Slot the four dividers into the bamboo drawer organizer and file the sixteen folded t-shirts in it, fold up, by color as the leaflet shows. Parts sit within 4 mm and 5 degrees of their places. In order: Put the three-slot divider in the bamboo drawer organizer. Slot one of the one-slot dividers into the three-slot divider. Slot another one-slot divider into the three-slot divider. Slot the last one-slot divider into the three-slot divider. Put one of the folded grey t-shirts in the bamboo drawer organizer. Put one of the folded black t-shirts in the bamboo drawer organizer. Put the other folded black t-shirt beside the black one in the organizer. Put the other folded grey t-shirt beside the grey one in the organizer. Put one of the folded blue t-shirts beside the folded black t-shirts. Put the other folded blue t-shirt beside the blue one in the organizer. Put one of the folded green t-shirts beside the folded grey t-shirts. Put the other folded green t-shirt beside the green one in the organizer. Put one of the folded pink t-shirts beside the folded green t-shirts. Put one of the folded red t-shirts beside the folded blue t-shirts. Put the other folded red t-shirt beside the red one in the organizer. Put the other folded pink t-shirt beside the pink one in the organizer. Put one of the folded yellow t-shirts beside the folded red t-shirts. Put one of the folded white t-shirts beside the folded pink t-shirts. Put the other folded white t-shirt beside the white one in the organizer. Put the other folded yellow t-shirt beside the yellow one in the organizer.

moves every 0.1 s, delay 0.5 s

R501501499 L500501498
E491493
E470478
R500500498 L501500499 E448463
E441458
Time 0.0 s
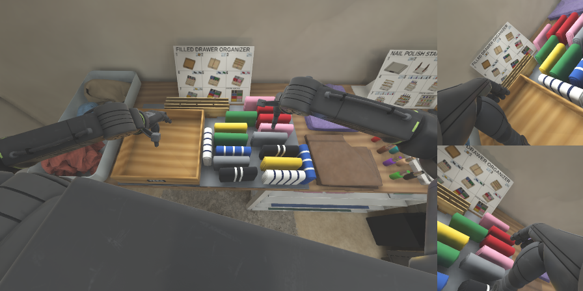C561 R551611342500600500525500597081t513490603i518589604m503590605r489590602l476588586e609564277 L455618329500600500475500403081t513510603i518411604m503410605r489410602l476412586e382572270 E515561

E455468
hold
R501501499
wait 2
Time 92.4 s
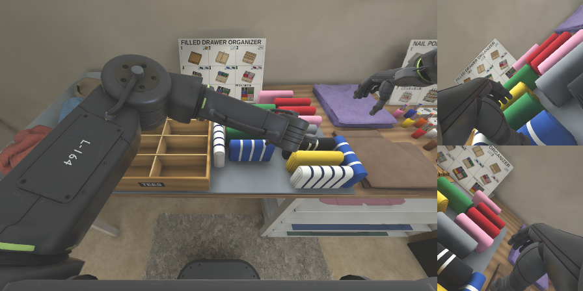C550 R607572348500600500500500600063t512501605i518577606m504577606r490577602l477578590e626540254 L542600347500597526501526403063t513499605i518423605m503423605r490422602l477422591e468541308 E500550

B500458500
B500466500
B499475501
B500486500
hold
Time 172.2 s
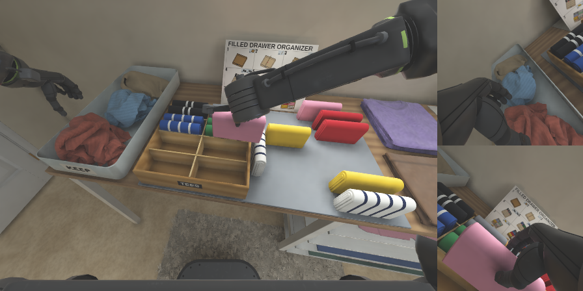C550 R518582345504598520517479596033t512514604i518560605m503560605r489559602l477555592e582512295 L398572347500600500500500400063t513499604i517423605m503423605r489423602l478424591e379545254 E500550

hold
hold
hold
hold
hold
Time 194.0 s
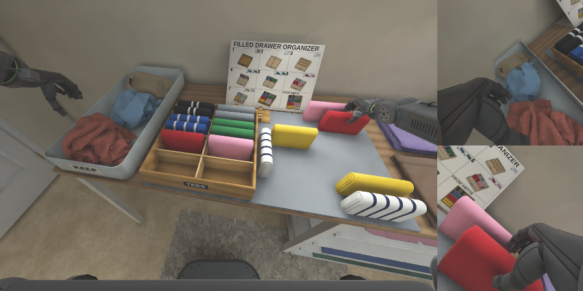C550 R636612382505595531517469593049t513508605i517572606m504567605r490571602l477568592e620553277 L398572348500600500500500400063t513499604i517423605m503423605r489423602l478424591e376545254 E500550

Rt500499500i500495500m500501500r500494500l500495500
Rt500499500i500494500r500494500l500495500
Ri500494500r500499499l500495500
Ri500493500l500495500
Ri500493500l500495500
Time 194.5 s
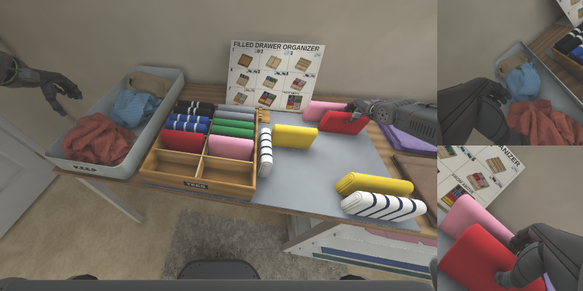C550 R636612382505595531517469593038t513513605i517567606m504561605r490563602l477559592e620554277 L397572348500600500500500400063t513499604i517423605m503423605r489423602l478424591e376545254 E500550

Rt500506499i500497499m500499499l500504500
Rt501513498i500496498m500497499
Rt501518497i500494498m500496499r500499500
Rt501515498i500491498
R499499499i500490498m500496500l500499500
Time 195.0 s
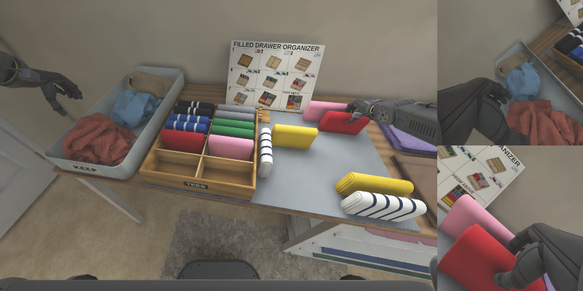C550 R636612382505595531517469593037t513511605i517559606m504563605r490560602l477552592e620554277 L398572348500600500500500400063t513499604i517423605m503423605r489423602l478424591e376545254 E500550

R500492499i500489498l500499500
R500482499r500498500
R500465499i500491498m500497499
R499450498
R499440498
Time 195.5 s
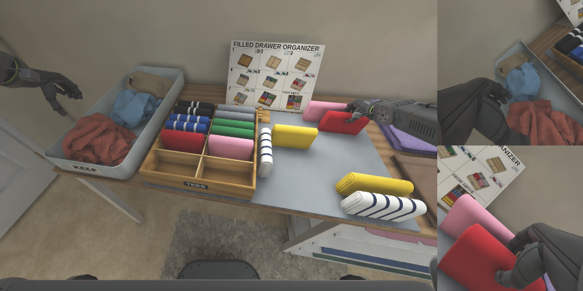C550 R636612382505595530517469594033t513514604i518560606m504561605r490561602l477556592e620554277 L398572348500600500500500400063t513499604i517423605m503423605r489423602l478424591e376545254 E500550

R497437497e503477492
R485443495
R470453492
R454470488
R443486486
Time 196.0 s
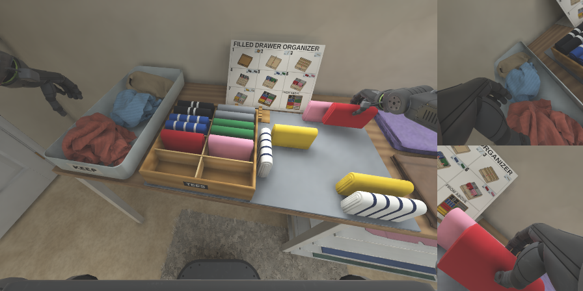C550 R636599382506595531517469593033t513514605i518559606m504560605r490560602l477555592e621550275 L397571348500600500500500400063t513499604i517423605m503423605r489423602l478424591e376545254 E500550

R437497485
R435501484e499493500
R434501484
R434501484
R434501484
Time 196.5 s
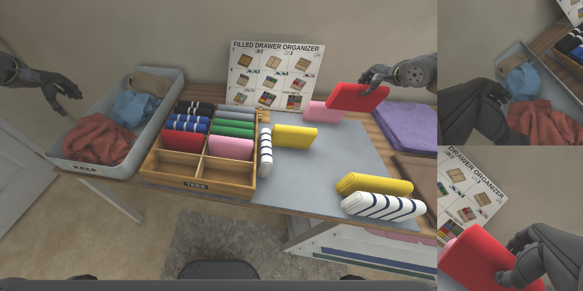C550 R625578379506595531517469593033t513514605i518559606m504560605r490560602l477555592e623542270 L397572348500600500500500400063t513499604i517423605m503423605r489423602l478424591e376545254 E500550

R434502484
R434502484e485487521
R434502484
R435501484
R435500484
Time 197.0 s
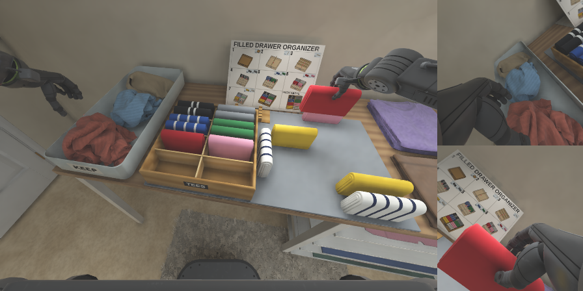C550 R597578373506595531517469593033t513514605i518559606m504560605r490560602l477555592e624540269 L398572348500600500500500400063t513499604i517423605m503423605r489423602l478424591e376545254 E500550

R435500484e471485531
R436501484e466484532
R435501484499499501500e460477531
R436501484t501515498i499491498r500498499e451469529
R436500484e444460524
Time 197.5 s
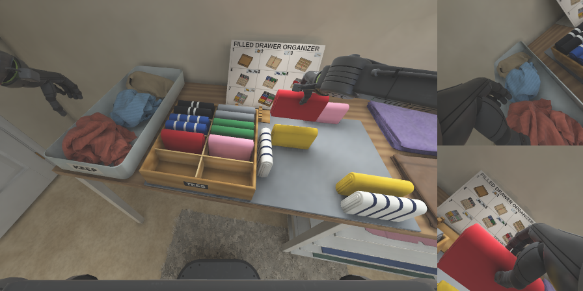C550 R568578366506595531517469593033t513514605i518559606m504560605r490560602l477555592e618536277 L398572348500600500500500400063t513499604i517423605m503423605r489423602l478424591e376545254 E500550

R436500484e436456519
R437500484e430456513
R437500484e428463509
R437499484e428470504
R437500484499500500500e432481503
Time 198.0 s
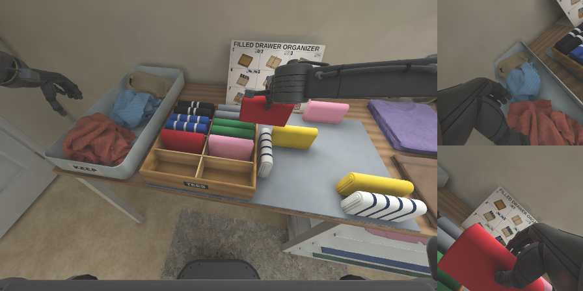C550 R539578360505595530517470594033t513514605i518559606m504560605r490560602l477555592e602528291 L398572348500600500500500400063t513499604i517423605m503423605r489423602l478424591e376545254 E500550

R437500484e437492503
R437500484e445505506
R437501483e449513507
R437500484e451519507
R440501484e450516501
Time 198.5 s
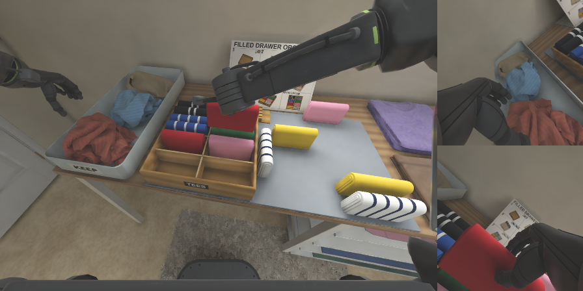C550 R510578353505595530517470594033t513514605i517559606m503560605r490560601l477555592e572511298 L398572348500600500500500400063t513499604i517423605m503423605r489423602l478424591e376545254 E500550

R445502485e450512495
R460508488e461509494
R476513493e475509497
R491512497
hold
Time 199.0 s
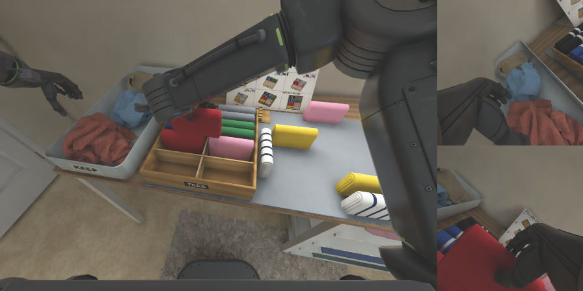C550 R482578347506596529517471594033t513514605i517559606m503560605r490560601l477555592e546513300 L398572348500600500500500400063t513499604i517423605m503423605r489423602l478424591e376545254 E500550

hold
R501500498
hold
hold
hold
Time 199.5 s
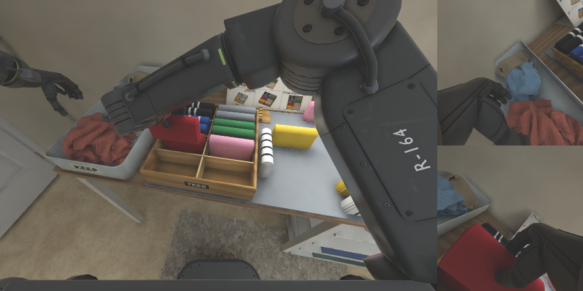C550 R468582343506596529517471594033t513514605i517559606m503560605r490560601l477555592e531518299 L398572348500600500500500400063t513499604i517423605m503423605r489423602l478424591e377545254 E500550

R503500499
hold
hold
hold
hold
R502507498
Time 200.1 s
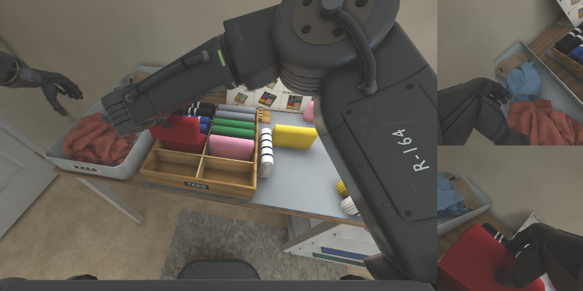C550 R468582343505596529517471594033t513514605i517559606m503560605r490560601l477555592e531518299 L398572348500600500500500400063t513499604i517423605m503423605r489423602l478424591e377545254 E500550

R502516498
R502526498500499500500
R501532498e496520508
R501536498e495524509
R501538498e494526508
R501539499e493526507
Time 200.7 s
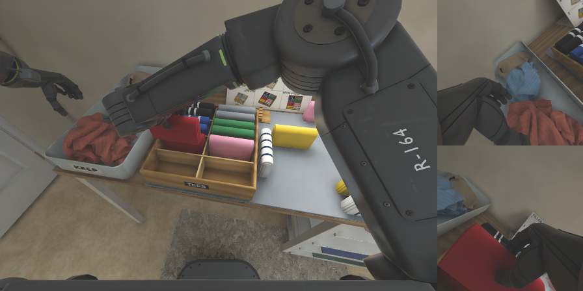C550 R468583343505596529517471594033t513514605i517559606m503560605r490560601l477555592e531518299 L398572348500600500500500400063t513499604i517423605m503423605r489423602l478424591e377545254 E500550

R501540499t500515497m500497499r501499500e494528507
R501533498
R501524498
R501513498
hold
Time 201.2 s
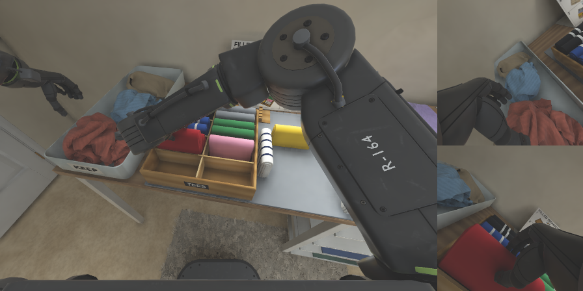C550 R468598343505596529516471594033t513514605i517559606m503560605r490560601l477555592e529529303 L398572348500600500500500400063t513499604i517423605m503423605r489423602l478424591e377545254 E500550

hold
R501500499
hold
Rt500511498i500493498r500499500
Rt500504500i500498500m500499500
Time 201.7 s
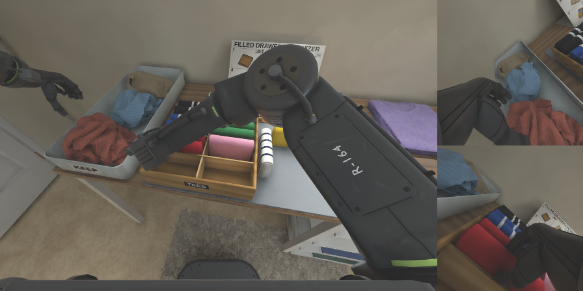C550 R468610343505596529516471594033t513514605i517559606m503560605r490560602l477555592e527536304 L398572348500600500500500400063t513499604i517423605m503423605r489423602l478424591e377545254 E500550

R501499499t500499500i500501500m500501500r500501500l500501500
R501497498t500499500i500502500m500502500r500502500l500502500
R501493498t500499500i500502500m500503500r500503500l500503500
R501487498t500498500i500502500m500503500r500503500l500503500
R502480499t500495500i500507500m500506500r500506500l500507500e503482496
R508469501t500491499i500513499m500510500r500511500l500517500e510474496
R517463504t500490499i500514499m500513500r500513500l499519499e520470497
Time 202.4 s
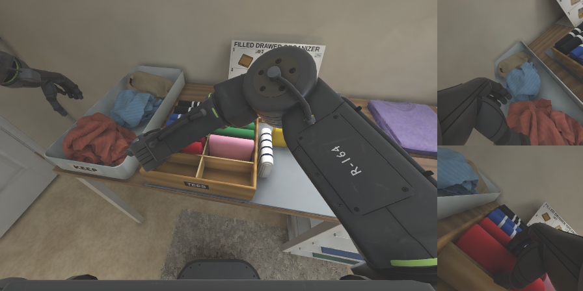C550 R468610343505596529516471594036t513512605i517560606m503560605r490560602l477556592e527537305 L398572348500600500500500400063t513499604i517423605m503423605r489423602l478424591e377545254 E500550

R534470511t500494500r499510500l500513498e537478504
R550484517500500499500e551490510
R560496521e554491508
R563501522e550485501
R562501521500500500500e548484497
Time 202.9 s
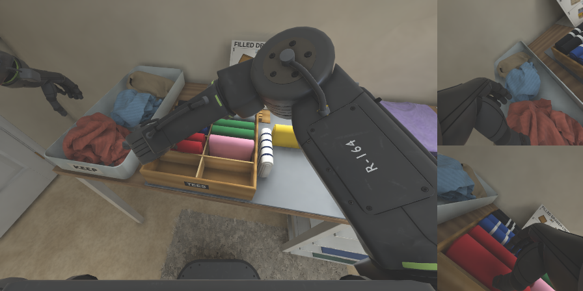C550 R469601343505596529516471594052t513506604i518570606m503570605r490570602l477570592e529531304 L398572348500600500500500400063t513499604i517423605m503423605r489423602l478424591e377545254 E500550

R562500521e550488495
R562500521e552493494
R563500521e555500493
R563500522
R563500521501500500500
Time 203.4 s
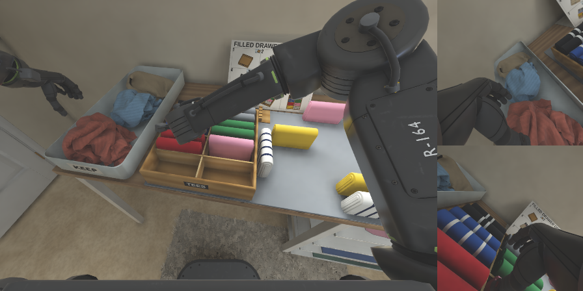C550 R492595351505596529516470594063t512501605i518577605m503577605r489577602l477577591e549524306 L398572348500600500500500400063t513499604i517423605m503423605r489423602l478424591e376545254 E500550

R562501521e556514487
R562501521e557523485
R563501521e556529482
R564501521e550526479
R563500521e541519478
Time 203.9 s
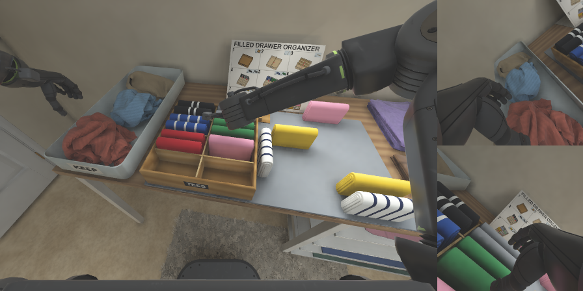C550 R519595361505596529516471594063t512501605i518577605m503577605r489578602l477577591e572522303 L398572348500600500500500400063t513499604i517423605m503423605r489423602l478424591e376545254 E500550

R563501521e536518478
R562501521e530515479
R563501521
R563500522
R562500522
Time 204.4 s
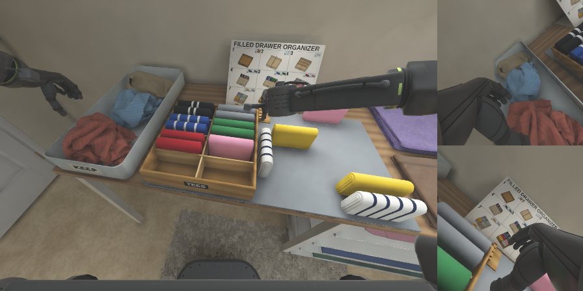C550 R546595371505595529515470594063t512501605i518577605m503577605r489578602l477577591e597531296 L398572348500600500500500400063t513499604i517423605m503423605r489423602l478424591e376545254 E500550

R562500521501499500500e513512489
R562500521e508509494
R562500521
R562500521
R561501521e496509506
